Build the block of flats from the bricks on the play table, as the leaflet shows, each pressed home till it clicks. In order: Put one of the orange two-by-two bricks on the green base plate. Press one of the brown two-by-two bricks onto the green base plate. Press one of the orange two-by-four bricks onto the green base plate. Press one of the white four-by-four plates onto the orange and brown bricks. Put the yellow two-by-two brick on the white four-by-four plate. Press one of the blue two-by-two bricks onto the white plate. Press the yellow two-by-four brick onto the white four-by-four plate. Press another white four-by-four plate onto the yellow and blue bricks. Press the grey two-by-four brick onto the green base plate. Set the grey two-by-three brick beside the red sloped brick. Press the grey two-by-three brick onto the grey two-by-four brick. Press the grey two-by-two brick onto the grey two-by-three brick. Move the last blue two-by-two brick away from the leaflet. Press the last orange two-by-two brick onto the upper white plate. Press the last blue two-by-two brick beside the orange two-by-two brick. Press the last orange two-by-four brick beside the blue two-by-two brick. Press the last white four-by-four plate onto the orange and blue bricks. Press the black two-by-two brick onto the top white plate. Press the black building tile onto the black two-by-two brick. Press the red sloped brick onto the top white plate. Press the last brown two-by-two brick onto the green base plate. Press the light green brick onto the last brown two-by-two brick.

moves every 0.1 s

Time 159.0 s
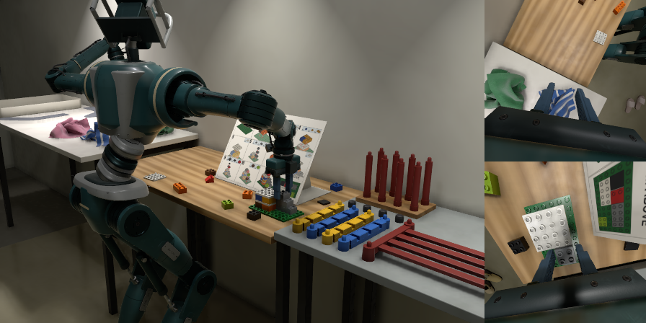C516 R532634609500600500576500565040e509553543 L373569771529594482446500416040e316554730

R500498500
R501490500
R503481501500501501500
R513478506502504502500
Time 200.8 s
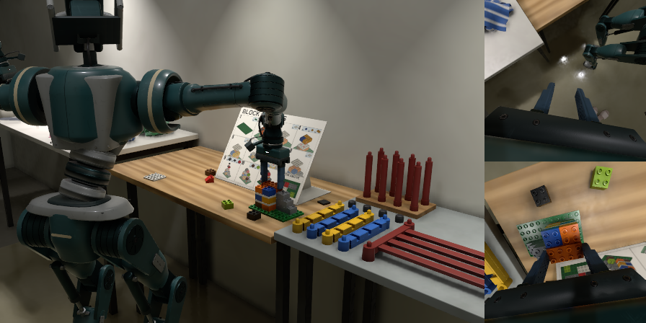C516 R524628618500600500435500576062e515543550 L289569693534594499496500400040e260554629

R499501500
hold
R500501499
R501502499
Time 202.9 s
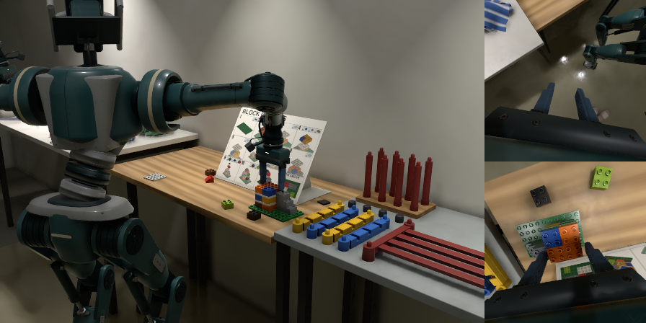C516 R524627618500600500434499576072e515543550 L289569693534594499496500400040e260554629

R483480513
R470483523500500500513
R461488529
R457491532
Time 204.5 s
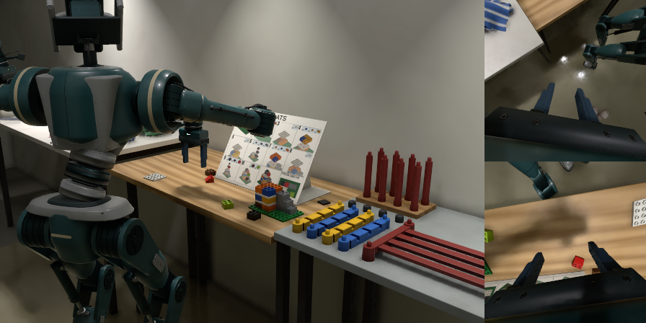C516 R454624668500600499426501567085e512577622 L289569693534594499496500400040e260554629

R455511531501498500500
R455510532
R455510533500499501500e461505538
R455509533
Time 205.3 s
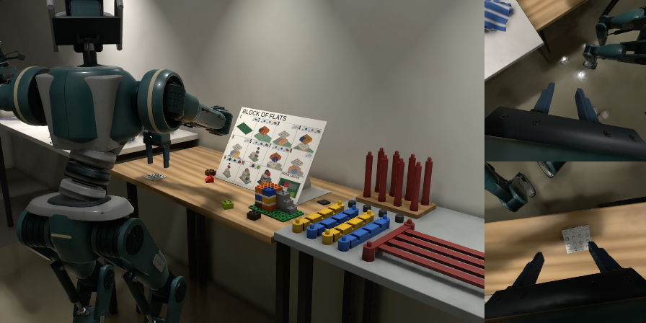C516 R416632695500600499424501565085e477582652 L289569693534594499496500400040e260554629

R483507514
R493508506
hold
R500502500
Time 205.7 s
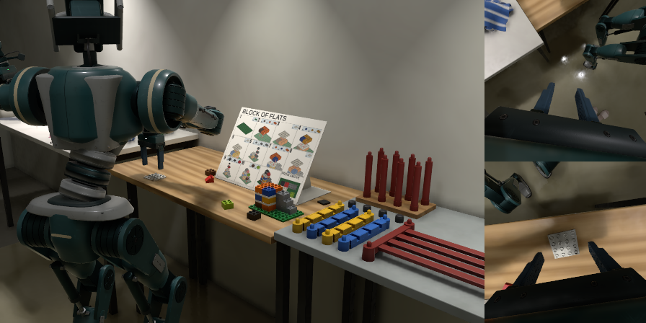C516 R411635699500600500424500565085e472582654 L289569693534594499496500400040e260554629

hold
hold
hold
R502511500
R504523500500501500500
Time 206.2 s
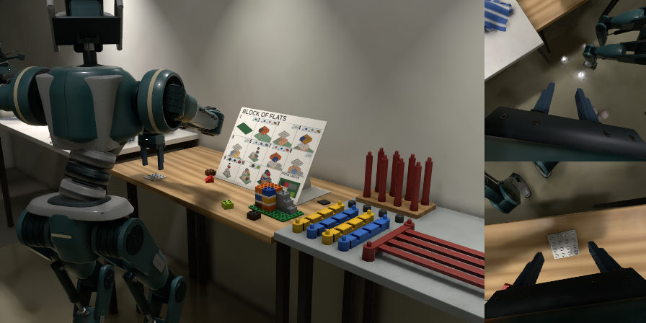C516 R412637699500600500424500565085e472583654 L289569693534594499496500400040e260554629

R503525500
R501519500
R500513500
R500508500
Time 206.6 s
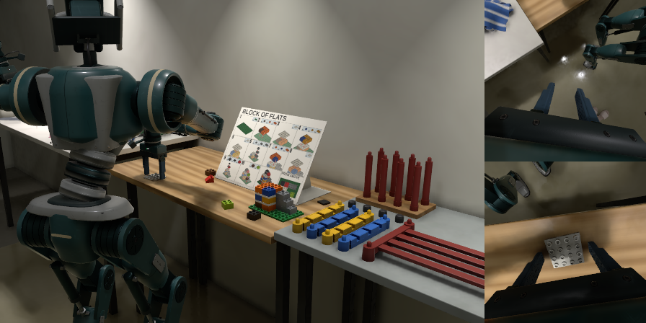C516 R413646699500600500425500566085e471587652 L289569693534594499496500400040e260554629

hold
hold
R500500500500500500460
R500500500500500500460
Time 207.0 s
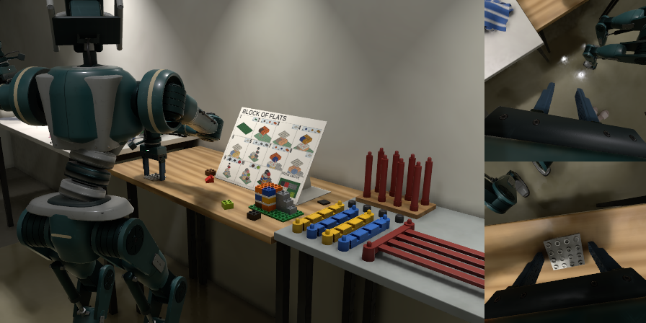C516 R413646699500600500425500566081e471587652 L289569693534594499496500400040e260554629

R500500500500500500460
R500500500500500500460
R500500500500500500460
R500500500500500500490
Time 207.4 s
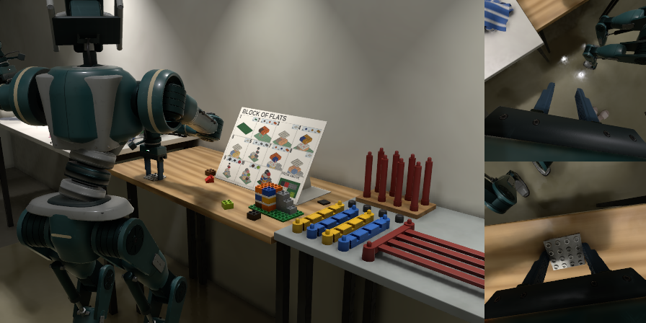C516 R413646699500600500425500566063e471587652 L289569693534594499496500400040e260554629

R500498500500500500490
R500489500500500500490
R501480500
R508477496
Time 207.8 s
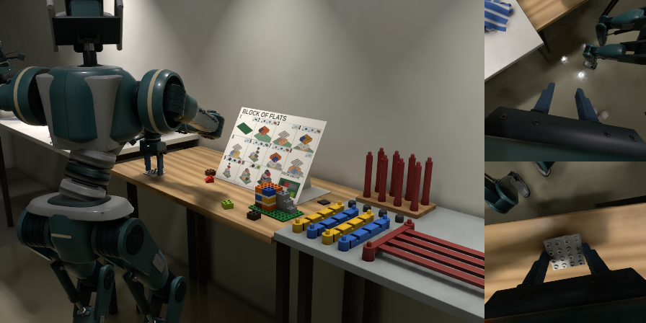C516 R413641698500600500425500566063e472585653 L289569693534594499496500400040e260554629

R518480489
R531483481500501500500
R540486475
R545488472500501500500
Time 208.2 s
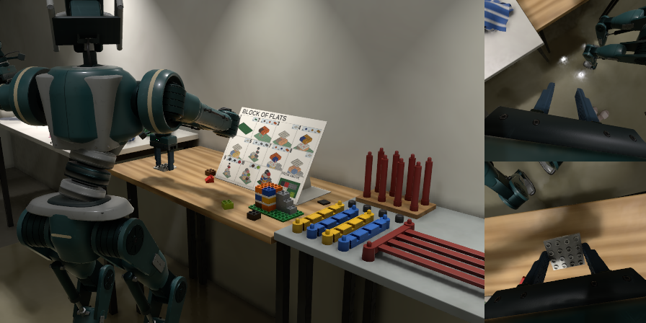C516 R427634690500600501425499567063e485583647 L289569693534594499496500400040e260554629

R546489469499502500500
R545489469
R545490469499501500500
R545489468499502500500
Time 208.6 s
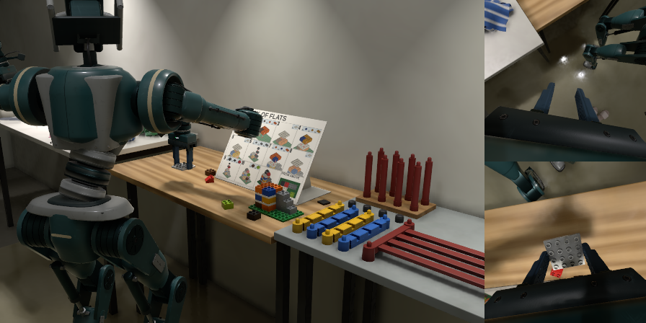C516 R446629676500600500427499568063e504580632 L289569693534594499496500400040e260554629

R543489467
R543488465500502500500
R541488464500502500500
R540488463499502500500
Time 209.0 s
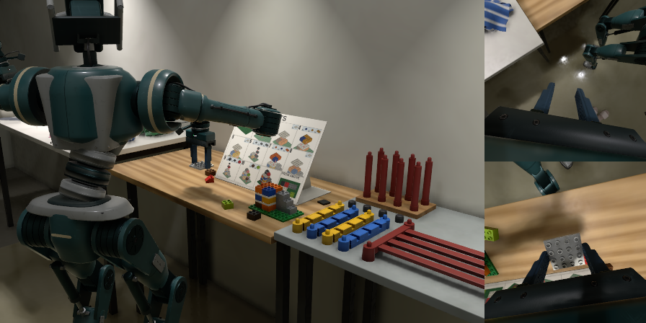C516 R464624661499600501429499571063e518574612 L289569693534594499496500400040e260554629

R539488463499502499500
R540490462500503499500
R540492462
R541495464499502500500
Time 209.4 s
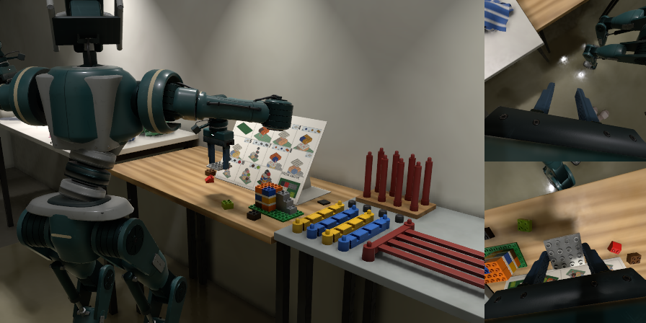C516 R481620645500600501431499573063e524564586 L289569693534594499496500400040e260554629

R542497465499502500500
R544500465500502500500
R545502466500502500500
R546503467e483474455
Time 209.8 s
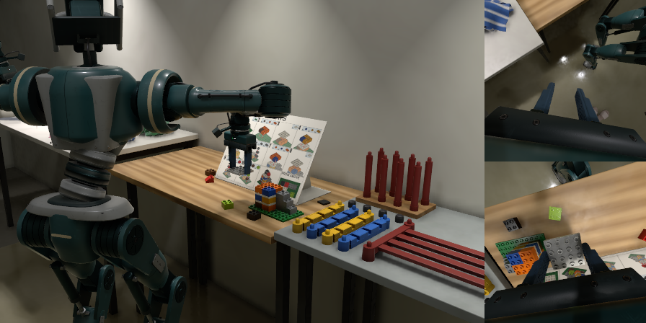C516 R500620630500600500434500575063e521550561 L289569693534594499496500400040e260554629

R546504468e482479462
R543505471500501499500
R537505475
R528504481500501500500
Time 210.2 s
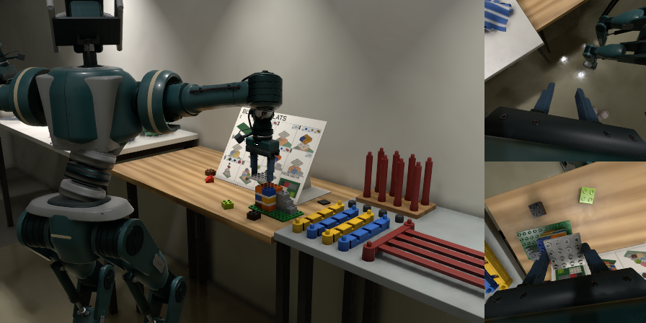C516 R516622619500600500434500575063e514542548 L289569693534594499496500400040e260554629

R519504487
R510505493
R503506498
R500504500
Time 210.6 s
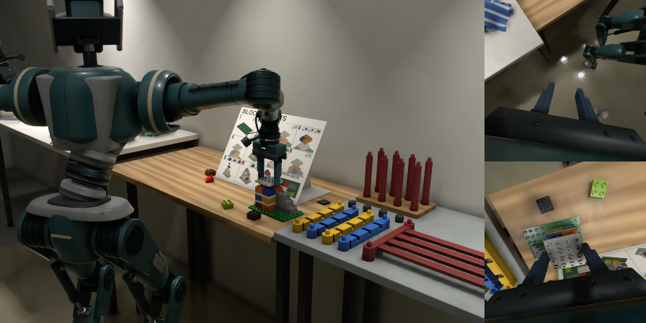C516 R521624615500600500435500576063e512540546 L289569693534594499496500400040e260554629

R500503501
hold
hold
R500500500
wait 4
R500502499
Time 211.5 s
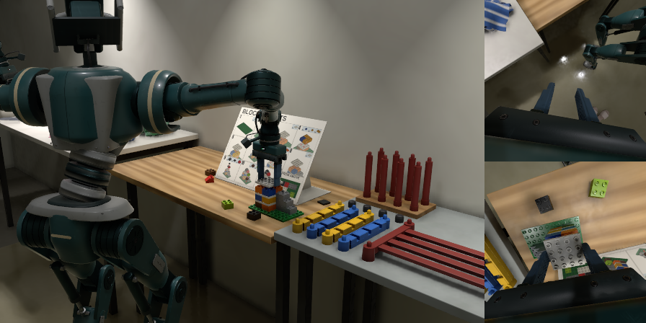C516 R521625616500600501435500576063e513540547 L289569693534594499496500400040e260554629

R499503498
R499504499
R499504500
R500503499
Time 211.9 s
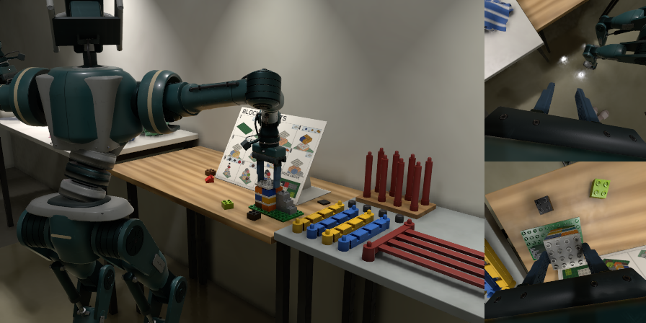C516 R520626615500600500435500576063e513541547 L289569693534594499496500400040e260554629

R500502499
R501502500
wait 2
R500502501
R500505501
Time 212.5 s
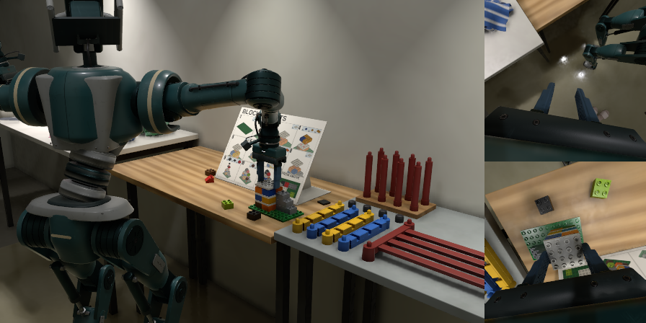C516 R521627615500600500435500576063e513541547 L288569693534594499496500400040e260554629

R500507501
R500505500
R500502500
hold
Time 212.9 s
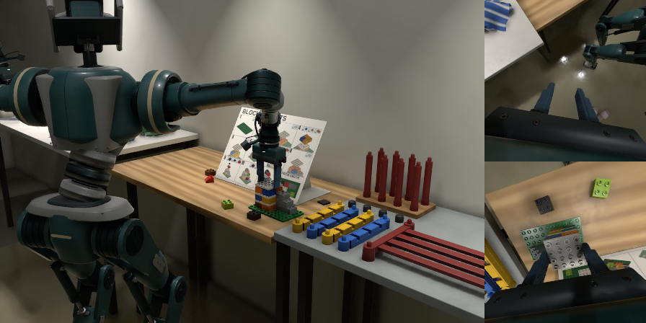C516 R521627615500600500435500576063e513540547 L289569693534594499496500400040e260554629

hold
R500501501500500500510
R500499501
R500493500
R500487500
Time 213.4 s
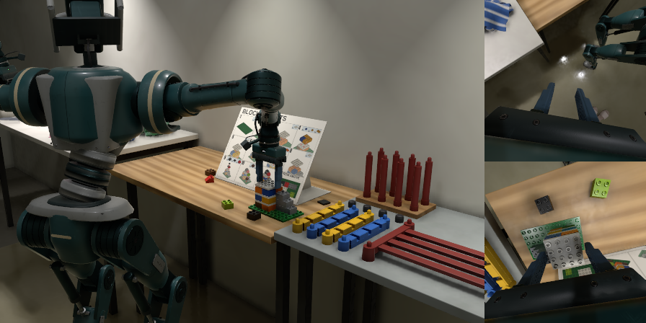C516 R521625615500600500435500576073e513540547 L289569693534594499496500400040e260554629

R500491500
hold
hold
R500500500500500500469
